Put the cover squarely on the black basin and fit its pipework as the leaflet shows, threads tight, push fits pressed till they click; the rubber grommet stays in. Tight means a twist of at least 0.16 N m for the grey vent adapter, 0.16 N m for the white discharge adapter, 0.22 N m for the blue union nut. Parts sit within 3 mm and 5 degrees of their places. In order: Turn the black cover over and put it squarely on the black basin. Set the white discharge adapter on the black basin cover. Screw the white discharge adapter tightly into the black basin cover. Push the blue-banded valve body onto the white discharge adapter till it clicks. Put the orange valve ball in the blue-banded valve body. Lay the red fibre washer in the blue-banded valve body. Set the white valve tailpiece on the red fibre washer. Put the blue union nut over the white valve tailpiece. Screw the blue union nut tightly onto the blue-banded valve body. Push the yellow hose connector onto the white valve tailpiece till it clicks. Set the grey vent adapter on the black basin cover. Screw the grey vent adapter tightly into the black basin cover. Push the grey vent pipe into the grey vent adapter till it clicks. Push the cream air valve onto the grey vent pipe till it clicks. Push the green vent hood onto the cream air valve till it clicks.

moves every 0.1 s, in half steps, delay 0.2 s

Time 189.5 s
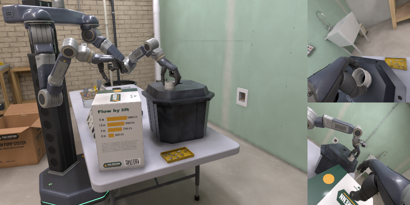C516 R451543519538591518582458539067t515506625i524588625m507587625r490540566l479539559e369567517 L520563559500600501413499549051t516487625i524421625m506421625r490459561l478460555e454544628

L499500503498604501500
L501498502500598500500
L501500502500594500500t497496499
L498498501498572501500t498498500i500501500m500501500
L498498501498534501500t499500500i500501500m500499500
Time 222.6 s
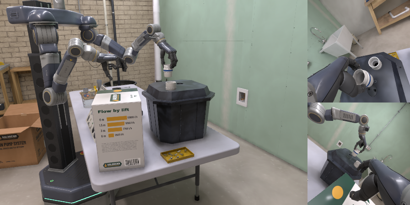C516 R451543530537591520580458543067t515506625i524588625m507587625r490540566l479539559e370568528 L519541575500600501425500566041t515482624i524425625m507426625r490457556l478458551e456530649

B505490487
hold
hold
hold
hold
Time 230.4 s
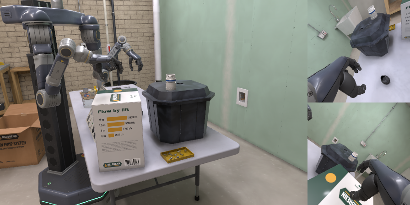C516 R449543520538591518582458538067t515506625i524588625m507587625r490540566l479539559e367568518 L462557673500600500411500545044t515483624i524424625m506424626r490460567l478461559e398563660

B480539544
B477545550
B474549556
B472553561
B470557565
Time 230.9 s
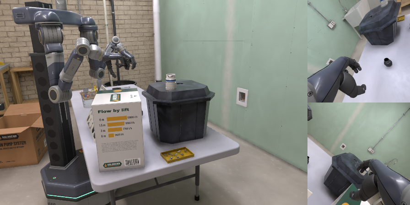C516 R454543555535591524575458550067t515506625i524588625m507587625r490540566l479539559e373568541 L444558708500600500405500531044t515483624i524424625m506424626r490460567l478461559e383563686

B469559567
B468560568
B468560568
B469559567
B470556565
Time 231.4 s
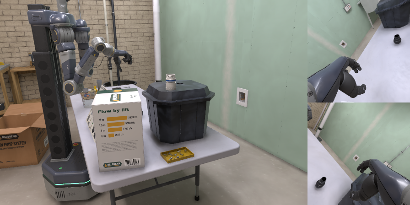C516 R451543615528591531560458568067t515506625i524588625m507587625r490540566l479539559e376568581 L403558761500600500400500506044t515483624i524424625m506424626r490460567l478461559e350563723

B471553562
B474550557
B477545551
B480539545
B483533537
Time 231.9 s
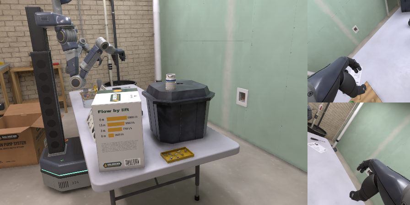C516 R433543670520591537542458580067t515506625i524588625m507587625r490540566l479539559e369568619 L351558800500600500402500482044t515483624i524424625m506424626r490460567l478461559e309563750

B488526529
B492518520
B495510512
hold
hold
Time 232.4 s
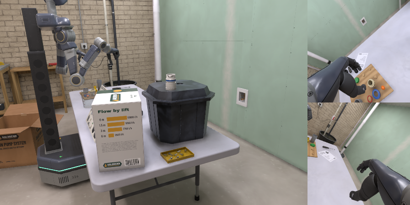C516 R418542697515591539531458585067t515506625i524588625m507587625r490540566l479539559e362568638 L320558815500600500405500469044t515483624i524424625m506424626r490460567l478461559e285563761

hold
hold
hold
hold
hold
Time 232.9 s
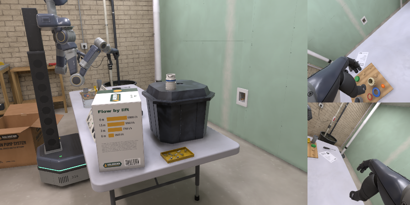C516 R418543698514591540531458585067t515506625i524588625m507587625r490540566l479539559e362568639 L319558815500600500405500468044t515483624i524424625m506424626r490460567l478461559e284563761

hold
L502524499e521512482
L500554500e539520461
L502576499e548522446
L503590501e551520442
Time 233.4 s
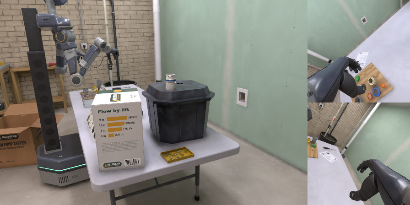C516 R418543698514591540531458585067t515506625i524588625m507587625r490540566l479539559e362568639 L319560816500600500405500468044t515483624i524424625m506424626r490460567l478461559e285564760

L503598501e545516443
L501598502e533510448
L501596502e529504456
L501598502
L502598499
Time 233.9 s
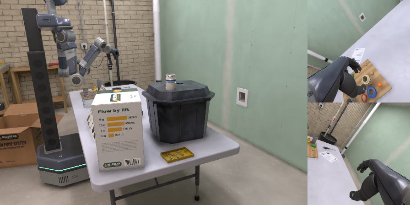C516 R418543698514591540531458585067t515506625i524588625m507587625r490540566l479539559e362568639 L319585816500600499405500468044t515483624i524424625m506424626r490460567l478461559e297568745

L502596499
L500596500
L499596498
L499588498
L500574500
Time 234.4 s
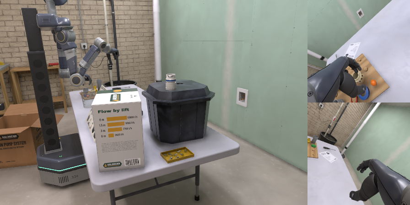C516 R418543698514591540531458585067t515506625i524588625m507587625r490540566l479539559e361568639 L320613817500600499405500468044t515483624i524424625m506424626r490460567l478461559e302569737

L500552500
L499532498
L497514499
hold
hold
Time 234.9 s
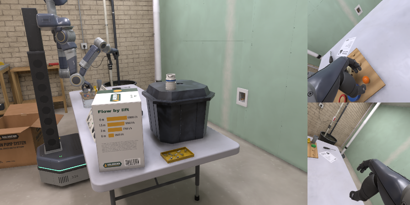C516 R418543698514591540531458585067t515506625i524588625m507587625r490540566l479539559e361568639 L320631817500600500405500468044t515483624i524424625m506424626r490460567l478461559e302569737

hold
hold
L499520498
L499538498
L500538500
L500528500t500496501i500504500m500505500
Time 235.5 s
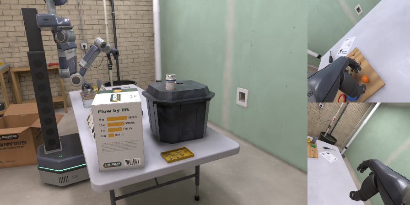C516 R418543698514591540531458585067t515506625i524588625m507587625r490540566l479539559e361568639 L320633817500600500405500468044t515483624i524424625m506424626r490460567l478461559e302569738

L499516498i500505500
L499504498t500495500i500505500m500505500
Lt500495500i500505500m500506500
Lt500495500i500505500m500505500
Lt500496500i500505500m500506500
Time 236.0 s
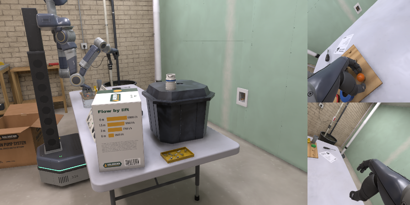C516 R418543698514591540531458585067t515506625i524588625m507587625r490540566l479539559e361568639 L320640817500600500405500468035t515479625i524428625m506429625r490460567l478461559e301569739

Lt500495500i500505500m500506500
Lt500495500i500505500m500506500
Lt500499500i500505500m500500499
Lt500496499i500501500m500503499r500500499
Lt501490497i499503498m500506497r500500497l501500498
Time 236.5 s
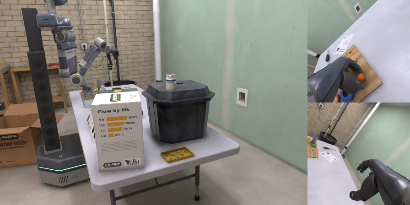C516 R418543698514591540531458585067t515506625i524588625m507587625r490540566l479539559e361568639 L320640817500600500405500468023t515474625i524435626m506436626r490460567l478461559e301569739

L499496498t501488497i499504498
L499474498r500500497l501499497
L500446500i499505499m499507498r500500497
L503420498500502500500r500500497l500500498
L507402496500504500500r500500497l500500498
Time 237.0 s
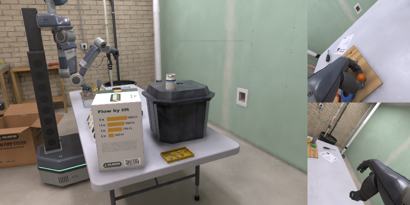C516 R418543698514591540531458585067t515506625i524588625m507587625r490540566l479539559e361568639 L320638817500600500405500468021t516473624i524436625m507436625r490460564l479460557e301569739

L517396494500504500500
L529396489500506500500t500487497i500506499r500499497l500499498
L540402484497506499500t500485496i499506498m500507497l500499498
L554408480497506499500t501484496i499507498m500508497r500499497l500499498
L566416477500506500500l500499498
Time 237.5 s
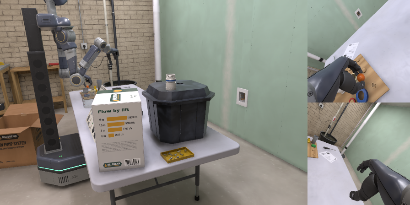C516 R418543698514591540531458585067t515506625i524588625m507587625r490540566l479539559e361568639 L324612816500600501404500472021t515473624i524436625m506437626r490460559l479460554e302569736

L573426473500506500500i499506498r500499498
L581436470499506498500
L587444469499508498500t501487496i499505498m500507497r499498499
L590450466499508498500t500489497i500504499m500506498
L593452467500506500500e490498544
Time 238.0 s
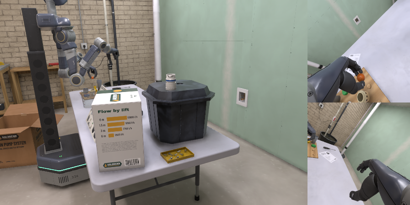C516 R418543698514591540531458585067t515506625i524588625m507587625r490540566l479539559e361568639 L343590809499600500403499477021t515472625i523436625m506437626r490458556l478458551e301569739

L593452467500506500500e493496556
L590450466501506497500e501492565
L590450466501506497500t500488497i499505499m500507497
L590452466499506498500t501486496i499506498m500508497
L591452468499506498500t501485496i499507498
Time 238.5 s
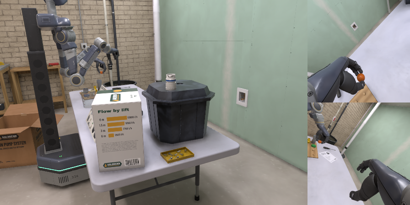C516 R418543698514591540531458585067t515506625i524588625m507587625r490540566l479539559e361568639 L369576800499600500401499484021t515472624i524436625m506436626r490457556l478458551e300568752

L591452468499506498500
L592450465499506498500
L591450464501506497500
L590450466502506499500
L590452466500506500500
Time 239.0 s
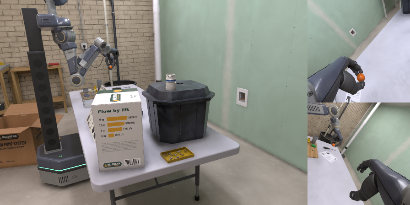C516 R418543698514591540531458585067t515506625i524588625m507587625r490540566l479539559e362568639 L394563791499600500401499490021t515472624i524437625m507437626r490457556l478458551e311560774

L590452466499506498500
L590450466501506497500
L588450468501506497500
L586452467
L571460474499504498500
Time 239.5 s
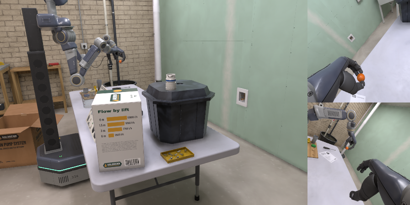C516 R418543698514591540531458585067t515506625i524588625m507587625r490540566l479539559e361568639 L420549782499600500400499496021t515472624i524437625m507437626r490457556l478458551e334545784

L552470481
L527484490502502499500
hold
hold
hold
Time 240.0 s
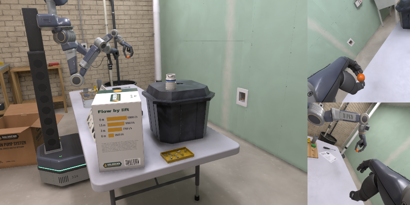C516 R418543698514591540531458585067t515506625i524588625m507587625r490540566l479539559e361568639 L438540776499600500400499499021t515472624i524437625m507437626r490457556l478458551e349533783

hold
hold
B501498498
B503492492
B507484483
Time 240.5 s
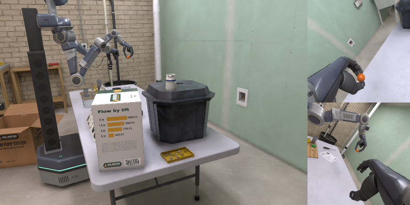C516 R418543698514591540531458585067t515506625i524588625m507587625r490540566l479539559e361568639 L438540776500600500400500500021t515472624i524437625m507437626r490457556l478458551e349533783

B511476473
B514468465
B517461457
B519455450
B521449444
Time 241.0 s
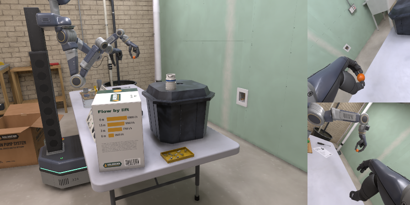C516 R429543679518591538539458582067t515506625i524588625m507587625r490540566l479539559e366568628 L456541754500600500400500509021t515472624i524437625m507437626r490457556l478458551e365533773

B522445440
B523441436
B524439432
B525437431
B525437431
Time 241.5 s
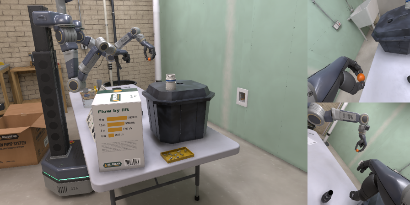C516 R448543629526591533556458571067t515506625i524588625m507587625r490540566l479539559e375568595 L492541696500600500405500532021t515472624i524437625m507437626r490457556l478458551e405533736

Lt502485496i498507498 B525438432
B524440434
B523443438
Lt501489498i499505499m500506498 B521447442
B519452447
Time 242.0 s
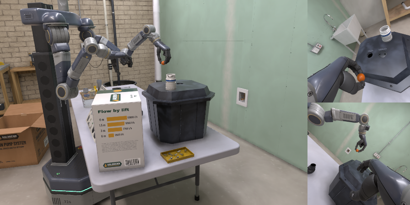C516 R455543567534591525573458554067t515506625i524588625m507587625r490540566l479539559e376568554 L515541621500600501417500555021t516472624i524436625m506437626r490457556l478458551e442533682

B517458454
Lt501489497 B515466462
L499498506 B512473470
B509481478
B505489487
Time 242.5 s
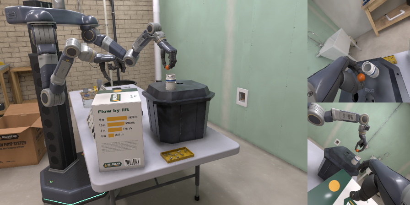C516 R450543525538591519581457540067t515506625i524588625m507587625r490540566l479539559e369568524 L518540566500600501428499569021t516473625i524436625m507437626r490457556l478458551e459533638

hold
hold
hold
hold
hold
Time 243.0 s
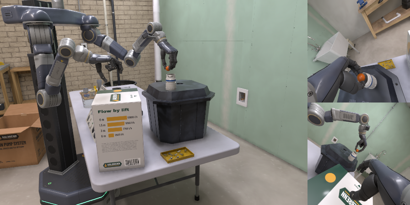C516 R448542519539591517583458537067t515506625i524588625m507587625r490540566l479539559e367568518 L518540558500600500430500572021t516473625i524436625m507437626r490457556l478458551e462533627

hold
hold
hold
L504504502
L511510502
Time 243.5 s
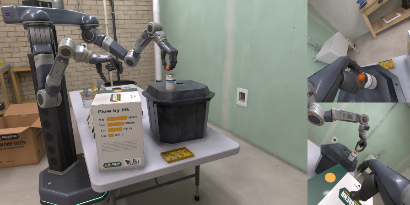C516 R449543518539591517583458537067t515506625i524588625m507587625r490540566l479539559e367568518 L518540558500600500430500572021t516473625i524436625m507437626r490457556l478458551e462533627

L513514501
L511516502t499489497
L506518501
L501516502t500492498i500504499m500505498
L498508501t501497500i500501500m500502500
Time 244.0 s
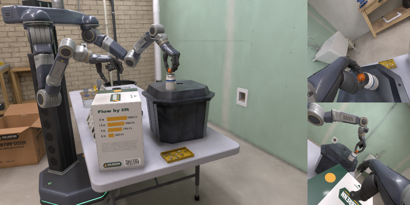C516 R449543518539591517583458537067t515506625i524588625m507587625r490540566l479539559e367568518 L521544558500600500430500572021t515473624i524436625m507437626r490457556l478458551e461533627

Lt501501500i500499500m500499500
Lt501502500i500497500m500498500
Lt500503500i500496500m500496500
Lt500504500i500496500m500496500
Lt500506500i500492500m500491500r500502504l501502503
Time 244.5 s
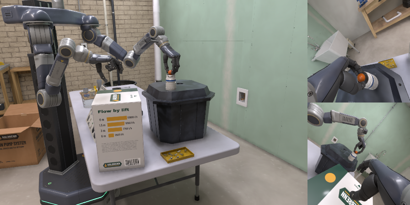C516 R449543518539591517583458537067t515506625i524588625m507587625r490540566l479539559e367568518 L521546558500600500430500572026t516475625i524434626m507435626r490457556l478458551e461535627

Lt499504500m500493499r500501504l500501503
Lr500502507l501502505
Ll500501503
L498496501r500500504
L498480501r500500502l500500502
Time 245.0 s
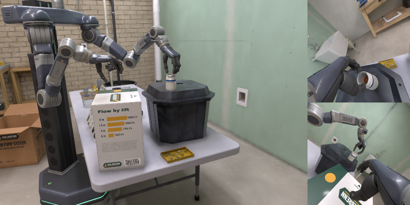C516 R449543518539591517583458537067t515506625i524588625m507587625r490540566l479539559e367568518 L521546558500600500430500572040t515481625i524426626m507426625r490459562l478460556e461535627

L498462501r500500502
L497454499l501500502
L497456499r500500501
L498466501l501500501
L498478501
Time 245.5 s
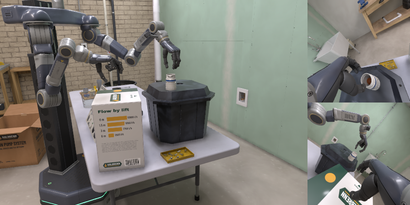C516 R449543518539591517583458537067t515506625i524588625m507587625r490540566l479539559e367568518 L521538558500600500430500572040t515481625i524425626m507426625r490460565l478461558e463531626

L498490501l500500501
hold
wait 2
Lt500504500i499495501m499505497
Lt500514501i497484502m498521485
Lt500524500i495475500m499527469
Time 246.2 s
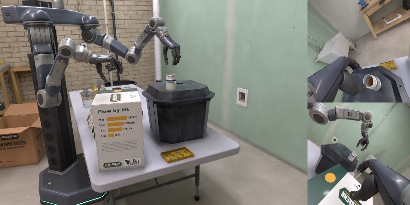C516 R449543518539591517583458537067t515506625i524588625m507587625r490540566l479539559e367568518 L521534558500600500430500572040t515481625i524425626m507426625r490460566l478461560e464528626

Lt500526498i494476497m500523457
Lt500518497i494486496m501511470
Lm501503485
Lm500500494
Lm500499496
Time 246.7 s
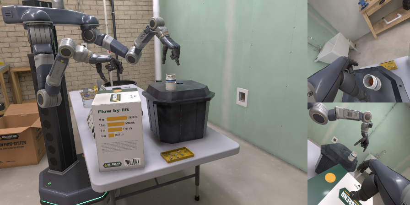C516 R449543518539591517583458537067t515506625i524588625m507587625r490540566l479539559e367568518 L521534558500600500430500572068t515509624i517396625m506457581r490460566l478461560e464528626

hold
hold
hold
L490500530500496500500t500491501i500504500
L482504561500490500500t500484501i500512500
L475506587500486500500t500485498
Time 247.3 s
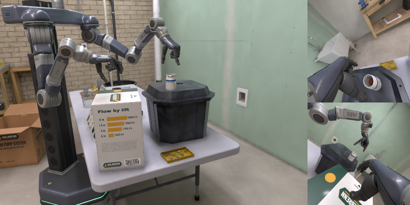C516 R449543518539591517583458537067t515506625i524588625m507587625r490540566l479539559e367568518 L521534558500600500430500572070t515512623i515398625m506456575r490460566l478461560e464528626

L471506599500484500500t500488492
L471508604500484500500t501487484i500508487e468536561
L471508606500484500500t501490491i500510490
L471508606501484502500t499497502i500506496m500500498r500500499l501500499
L469508605501484502500t500500499i500502494m500500499r500500501l501500500
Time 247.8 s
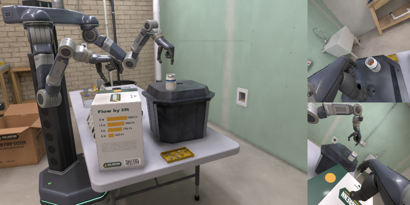C516 R449543518539591517583458537067t515506625i524588625m507587625r490540566l479539559e367568518 L515536581501600500422501562039t516490616i515414623m506456575r490460566l478461560e457538639

L469508605501484502500t500499494i500501493
L469508605501482502500i500501492m500500501r500500501
L471508604500482500500t499500499i500500501
L471508604500482500500t500496499i501505499m500500498r500500497l500500498
L469508605501482502500t500500499i500500498m501500500r500500499l500501500e458518534
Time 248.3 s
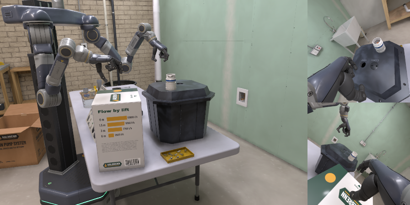C516 R449543518539591517583458537067t515506625i524588625m507587625r490540566l479539559e367568518 L507539610500600500412500548030t516484608i516421609m506456574r490460566l479461560e445547652

L469508605501482502500i500499497m500500501l500500501e459514533
L471508604501482502500r500500501l500500501
L471508604500480500500r500500501
L471508604502480499500
L469506605503480501500
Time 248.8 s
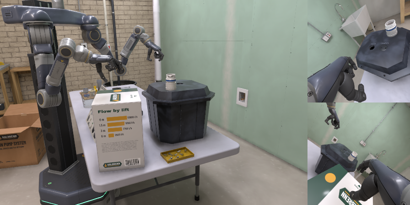C516 R449543518539591517583458537067t515506625i524588625m507587625r490540566l479539559e367568518 L499541639500600500405500532030t516484607i516422608m506456574r490460566l479461560e433553660

L469506605501480502500
L471508604500478500500
L470512602500478500500
L471516599500478500500
L474536590502478499500
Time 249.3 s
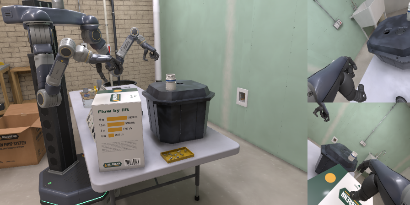C516 R449543518539591517583458537067t515506625i524588625m507587625r490540566l479539559e367568518 L491544669500600499401500513030t516484607i516421608m506456575r490460566l479461560e424555664

L477560576503480501500e459520488
L484578550501484502500
L492580524500486500500
L495562508502490499500
L497540499
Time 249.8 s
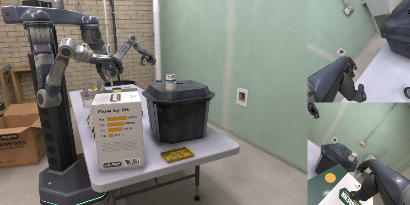C516 R449543518539591517583458537067t515506625i524588625m507587625r490540566l479539559e367568518 L485557691500600499400500493030t516484607i516421608m506456575r490460566l479461560e414559662

L497518499502498499500
L497504499
hold
L499498498
hold
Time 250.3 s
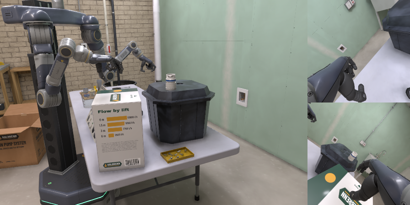C516 R449543518539591517583458537067t515506625i524588625m507587625r490540566l479539559e367568518 L485567692500600500401500488030t516484607i516421608m506456575r490460566l479461560e410563656

hold
hold
L499496498
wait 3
B499502502
B497508509
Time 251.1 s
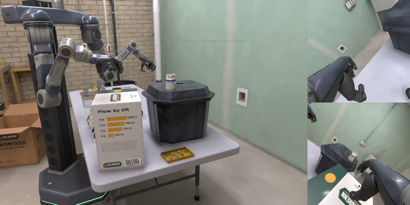C516 R449543518539591517583458537067t515506625i524588625m507587625r490540566l479539559e367568518 L485567692500600500401500488030t516484607i516421608m506456575r490460566l479461560e410563656

B493516519
B489524530
B485531539
B482538547
B479544555
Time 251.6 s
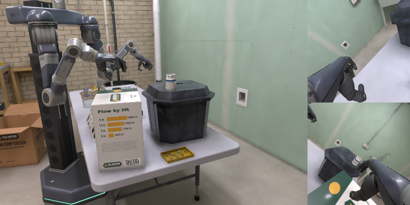C516 R452543533537591520580458543067t515506625i524588625m507587625r490540566l479539559e370568525 L476567709500600501402500481030t516484607i516421608m506456575r490460566l479461560e406563666

B476549562
B473554567
B471557571
B470559575
B469560576
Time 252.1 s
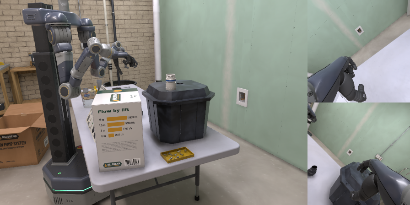C516 R457543585531591528568458560067t515506625i524588625m507587625r490540566l479539559e378568556 L440567762500600500409500459030t516484607i516421608m506456575r490460566l479461560e383563701

B469560576
L498498497 B469559575
B470558573
B472555570
B475551565
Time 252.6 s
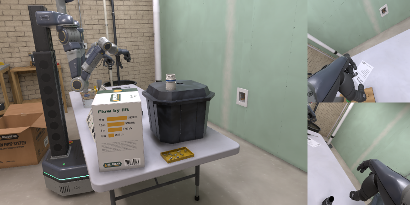C516 R445543650522591536547458577067t515506625i524588625m507587625r490540566l479539559e379568599 L377567814500600500424500435030t516484607i516421608m506456575r490460566l479461560e341563739

B478546558
B481540550
B484534542
B487527534
B491519524
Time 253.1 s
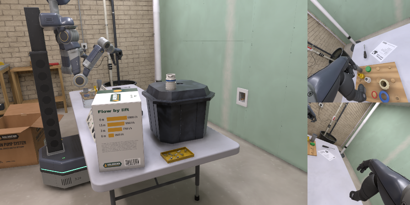C516 R424543696513591540529458586067t515506625i524588625m507587625r490540566l479539559e370568632 L320567840500600500441500419030t516484607i516421608m506456575r490460566l479461560e300563759

B495511514
hold
hold
hold
hold
